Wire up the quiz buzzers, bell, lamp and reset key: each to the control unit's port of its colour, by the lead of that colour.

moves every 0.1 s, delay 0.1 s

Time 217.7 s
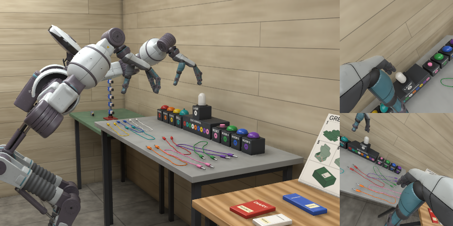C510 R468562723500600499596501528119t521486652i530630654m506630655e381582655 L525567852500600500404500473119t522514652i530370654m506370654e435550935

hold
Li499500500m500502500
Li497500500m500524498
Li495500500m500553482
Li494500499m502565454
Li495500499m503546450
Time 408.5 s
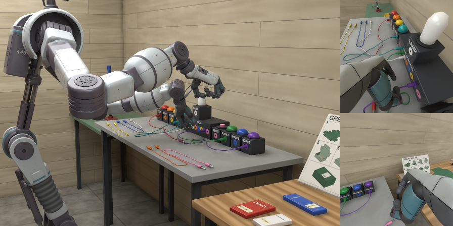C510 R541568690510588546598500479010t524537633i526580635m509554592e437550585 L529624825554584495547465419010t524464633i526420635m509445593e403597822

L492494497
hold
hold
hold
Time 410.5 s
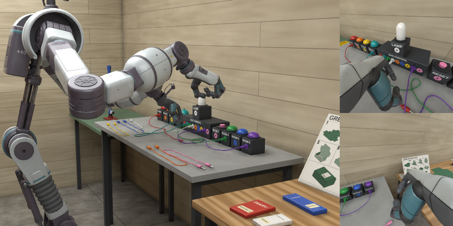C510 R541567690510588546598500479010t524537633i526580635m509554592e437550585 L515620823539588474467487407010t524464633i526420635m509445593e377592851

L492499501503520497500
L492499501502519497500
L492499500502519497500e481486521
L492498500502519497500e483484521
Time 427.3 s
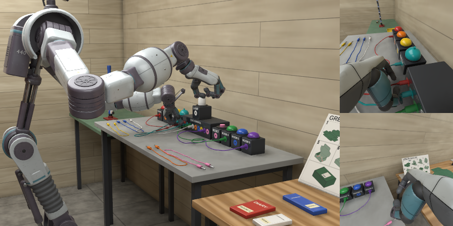C510 R541567690510588546598500479010t524537633i526580635m509554592e437550585 L513635878548587508552479417012t525465633i526419635m509446593e387592845

L494486499
L489481498501500500500t499500500
L484482495502500501500t499497500
L480481491503500502500
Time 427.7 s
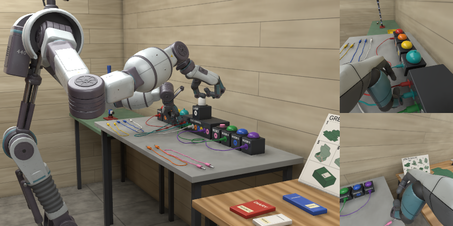C510 R541568690510588546598500479010t524537633i526580635m509554592e437550585 L510629877548587509552480417013t524466633i526420635m509446593e384592848

L478480489503500502500t500498500
L480484490502500502500e487500507
L484489493502500502500
L492494497
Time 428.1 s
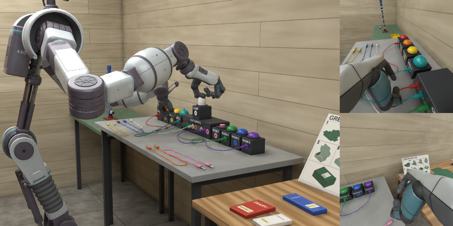C510 R541567690510588546598500479010t524537633i526580635m509554592e437550585 L502622873546588512552484416010t524464633i526420635m509446593e378592850

hold
L501499500
hold
hold
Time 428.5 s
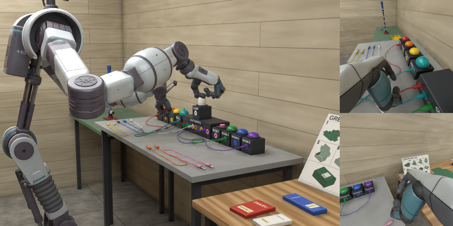C510 R541568690510588546598500479010t524537633i526580635m509554592e437550585 L500621872546588513553485416010t524464633i526420635m509446593e378592850

hold
R505500489 L502499488500503500500
R512500477 L505498475501507500500
R519500463 L508498460501511501500e502504495
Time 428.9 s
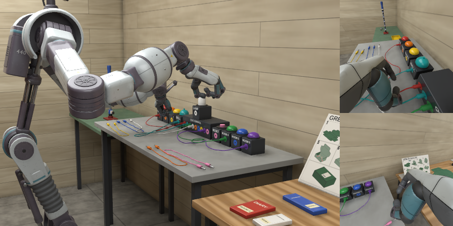C510 R542568688510588546598500478010t524537633i526580635m509554592e435551585 L501621869546588512550485415010t524464633i526420635m509446593e378593849

R523500455 L510497451501513501500e504503494
R524500450 L511496446501515500500e506504492
R525500450 L511496445501515500500e506504491
R525501450 L511497445501515500500e508504490
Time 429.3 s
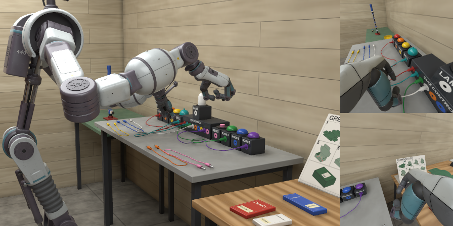C510 R551567672509588546598500479010t524537633i526580635m509554592e432553584 L504620852547588506536487407010t524464633i526420635m509446593e380594847

R525500450 L511496446501515500500e510503489
R526500449 L511496446501515500500e510502489
R526500450 L511497445501515500500e512502489
R525500451 L511496445501515500500e513502488
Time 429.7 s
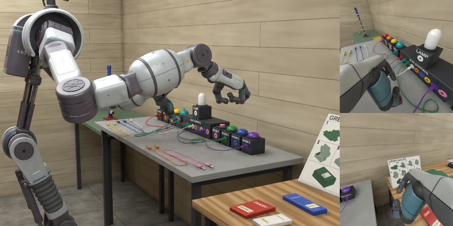C510 R561568651509588546598501479010t524537633i526580635m509554592e430552583 L509618828547588498515489402010t524464633i526420635m509446593e383595843

R523501454 L511497446501516500500e513502487
R518500463 L512496446501516500500e514500487
R513500474 L511497446501515500500e515500486
R507500487 L511497446501515499500e516500485
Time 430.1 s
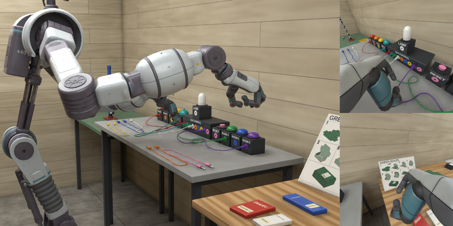C510 R572567631509588546598501479010t524537633i526580635m509554592e433549583 L514617802545589489490492401010t524464633i526420635m509446593e391596836

L511496446501515499500e516500485
R500500500 L511496446501515499500e517498485
L511496445500515500500e518498484
L512496446500515500500e518497483
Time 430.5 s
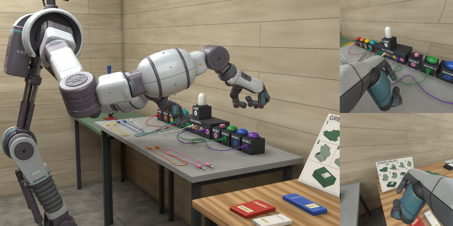C510 R573567629510588546598500479010t524537633i526580635m509554592e433549583 L519615779543589481470495405010t524464633i526420635m509446593e399595829

L512496445501516499500e518497482
L511497445501516499500e518496482
L511497446500515499500e518496481
L512497446500515499500e518495480
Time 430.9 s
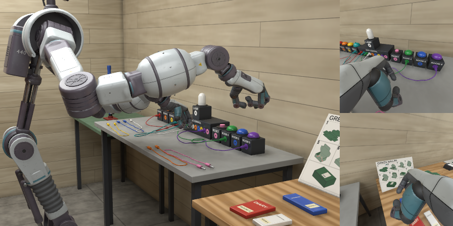C510 R573568629510588546598500479010t524537633i526580635m509554592e433549583 L524614756538589474449496414010t524464633i526420635m509446593e407594821

L512500446500515499500e518495479
L511503446500515499500e517495479
L511506446501515498500e516496478
L512509448501515498500e514496477
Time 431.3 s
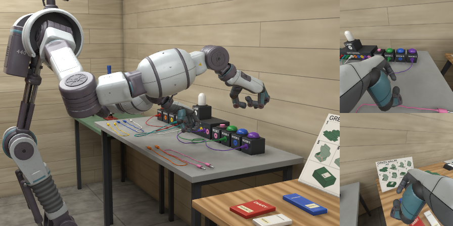C510 R573568629510588546598500479010t524537633i526580635m509554592e433549583 L528614733533589467432498427010t524464633i526420635m509446593e415591812

L511512451500514499500e517490483
L508510461499511499500e520482493
L506507473499507499500e519480501
L503504486499504499500e512487502
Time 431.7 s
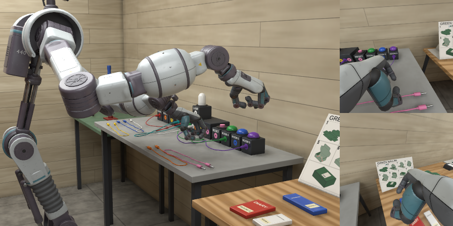C510 R573568629510588546598500479010t524537633i526580635m509554592e433549583 L532618714528589463420500440010t524464633i526420635m509446593e423585807

hold
L500500501
hold
L501501499500500501500
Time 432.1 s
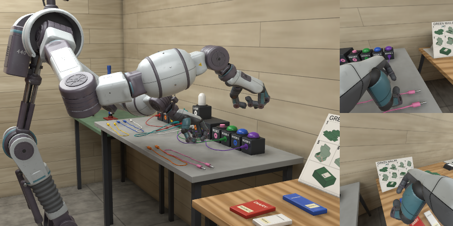C510 R573568629510588546598500479010t524537633i526580635m509554592e433549583 L533619712528588462419500442010t524464633i526420635m509446593e424584808

L506505492498501503500e509491496
L511510484496501505500e518482492
L517518476495501508500e528471486
L519524471494501509500e530468480
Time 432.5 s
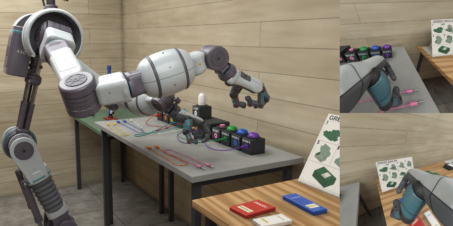C510 R573567629510588546598500479010t524537633i526580635m509554592e433549583 L536622707523588458418494443010t524464633i526420635m509446593e430577804

L515532479496501507500e519482480
L508537490e504500483
L502534497499500501500e496510489
L500523500e495508493
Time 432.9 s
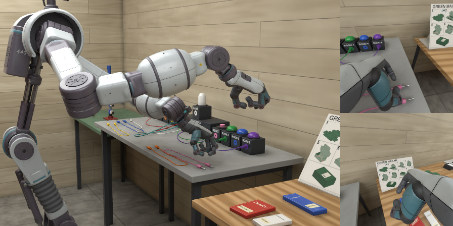C510 R573568629510588546598500479010t524537633i526580635m509554592e433549583 L541636699515588454418484444010t524464633i526420635m509446593e435574797

L499518501e495507496
L499515500e496506497
L500510500
hold
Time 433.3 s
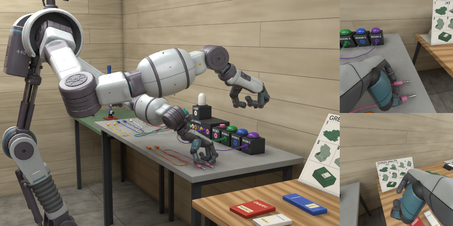C510 R573568629510588546598500479010t524537633i526580635m509554592e433549583 L540642699515587453418484444010t524464633i526421635m509446593e433576796

Lt500498500i500503501
Lt500496500
hold
Lt500501500i500501500
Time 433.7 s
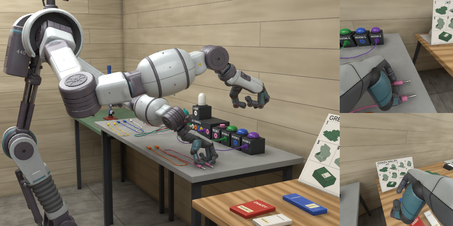C510 R573568629510588546598500479010t524537633i526580635m509554592e433549583 L541642699515587453418484444006t525461633i526424635m509446593e433576796

L499503499t500499499i501503499m500500498
Lt500495498i501506498m500501496
L502503500501500499500t500492497i501508497
L507503503503500496500t499501502i499497502m500500503
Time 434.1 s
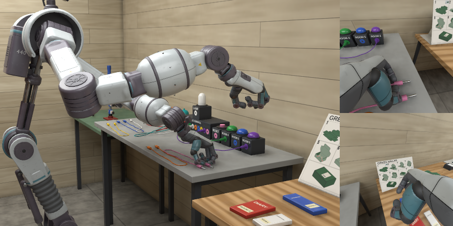C510 R573568629510588546598500479010t524537633i526580635m509554592e433549583 L540642699515587453418484444002t525459632i527427634m509446590e433576795

L511503506505500493500m500500503
L512504506505500492500i499495502
L509505504504500494500i500504501m500499501
Li501505500
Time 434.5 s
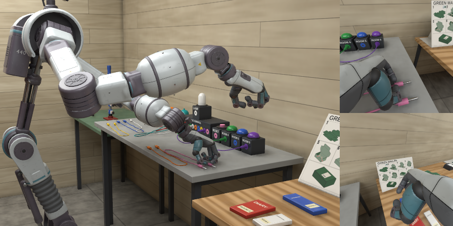C510 R573567629510588546598500479010t524537633i526580635m509554592e433549583 L545642702522588458417494444003t525459633i526425635m509447592e434576795

Li500504501
Lt500498499i500501499
Lt500494498i500503498m500500498
Lt500491497i501506497m500501496
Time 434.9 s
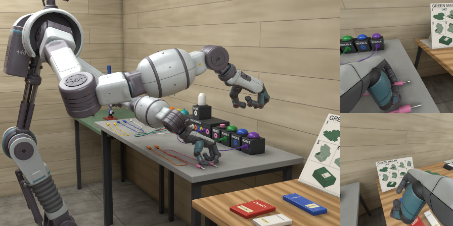C510 R573568629510588546598500479010t524537633i526580635m509554592e433549583 L545643702523588459417496444001t525459633i527429635m509446593e434576794

L501500500t501491497i502507497
L501494500m500500496
L501485500t501492497i501508497m500500496e504493505
L500475500501500499500t501495498i500505498m500500496e506489508
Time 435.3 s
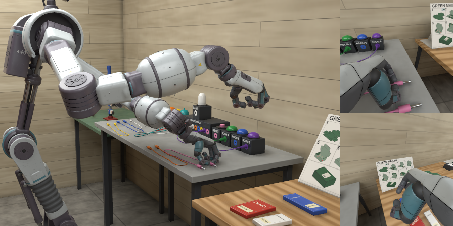C510 R573568629510588546598500479010t524537633i526580635m509554592e433549583 L546642702523588459417496444000t524457633i528429635m509446589e434576794

L500469501501500498500t500497499i500503499m500500496e506488509
L499465500m500500496e506488509
L500465500501500499500m500500496e507487508
L500470499501500499500t501496498e506489505
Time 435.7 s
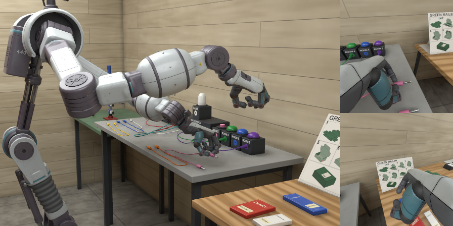C510 R573567629510588546598500479010t524537633i526580635m509554592e433549583 L546630702525588460417498444000t524457633i527429635m509446583e436571798

L500480499t501495498i501505498m500499498e504493503
Lt501496498i500503498m500499498
Lm500498498
hold
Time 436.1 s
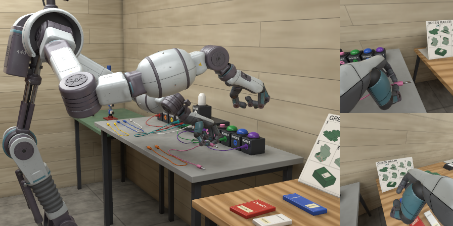C510 R573568629510588546598500479010t524537633i526580635m509554592e433549583 L546621702526588461417500444000t524457633i527429635m509445579e438568800

Lt501497499
hold
L498499506500498500500
L494499518501495500500
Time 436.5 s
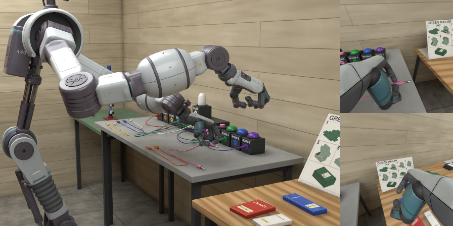C510 R573568629510588546598500479010t524537633i526580635m509554592e433549583 L546621702526588461417499444000t525457633i527429635m509444578e438568800

L490498532502491499500e492504521
L486497544502488499500t501496498i501504498e489505528
L484496550502485499500t501495498i501505498e487505530
L483497553502484500500t501494498i501506497e486506530
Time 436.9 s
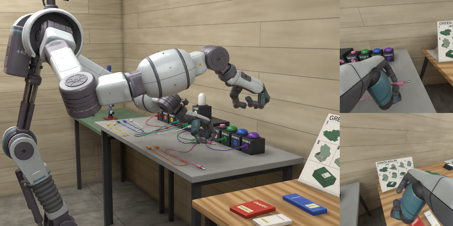C510 R573568629510588546598500479010t524537633i526580635m509554592e433549583 L541620716532589467426502433000t525457633i527429635m509444578e433571811

L483496553503484500500i501507497e486505529
L483496554503485500500t501493497i501507496e486504527
L484496554503484500500t501492496i501508496e486503526
L483497554503484500500e486503524
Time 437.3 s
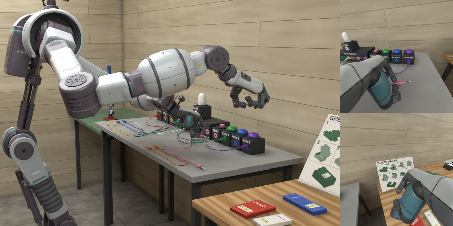C510 R573568629510588546598500479010t524537633i526580635m509554592e433549583 L535618736539589476441504420000t525457633i527429635m509444578e428572820

L483497553503484501500t501491496e486503523
L484496554503484501500e486501522
L484496553503484501500e486501521
L484497552503485501500e486501520
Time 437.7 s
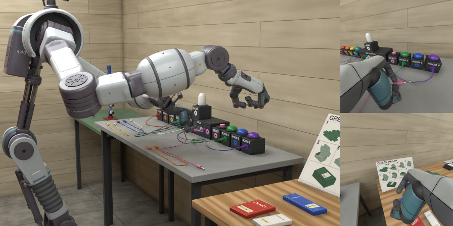C510 R573567629510588546598500479010t524537633i526580635m509554592e433549583 L527616762543590490463507407000t524457633i527429635m509444578e420574832

L486497545503487501500e488500517
L490498535502489500500e492499512
L494499521502493500500
L497500510t501493497i501507497
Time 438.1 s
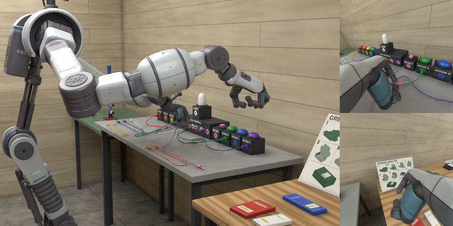C510 R573567629510588546598500479010t524537633i526580635m509554592e433549583 L522615779544590499479509403000t524457633i527429635m509444578e416574838

L500499502501499501500t501495498i501505498
Lt501496499i501504499
Li501504498
hold
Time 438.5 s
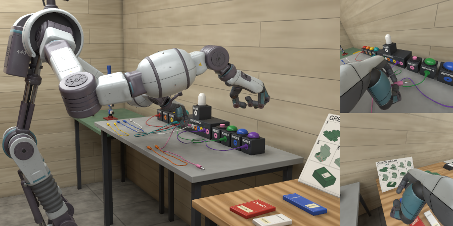C510 R573568629510588546598500479010t524537633i526580635m509554592e433549583 L522615780543590501480510402000t524457633i527429636m509444578e416574838

hold
B500499500
B500495500
B500490500
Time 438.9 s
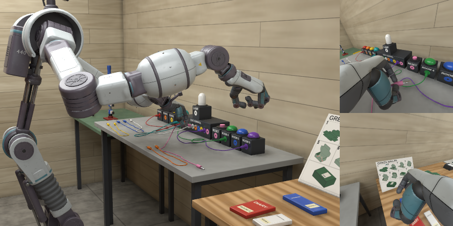C510 R573567629510588546598500479010t524537633i526580635m509554592e433549582 L522615780543590501480510402000t524457633i527429635m509444578e417574837

B500485500
B500480500
B500475500
B500471500
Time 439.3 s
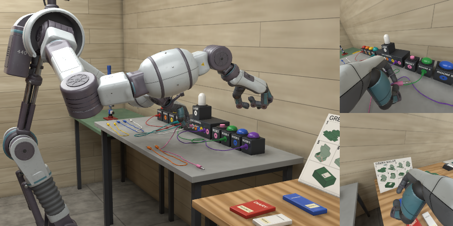C510 R575567625510588546598500479010t524537633i526580635m509554592e436549577 L524615775543590501480510402000t524457633i527429635m509444578e419574833

B500468500
B500466500
B499464500
B499462500
